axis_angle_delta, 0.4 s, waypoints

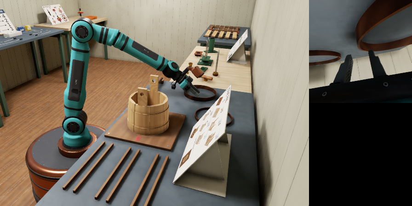R 761 344 854, 78 15 -61, -19 98 0, 35. Base. Camera 1103 -1052 1489, -37 81 -45, 91 42 2

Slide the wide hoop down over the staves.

position: 1.1 0.2 -2.6; rotation: -0.84 0.34 -0.41 0.1
base: 0.0 0.0 0.0
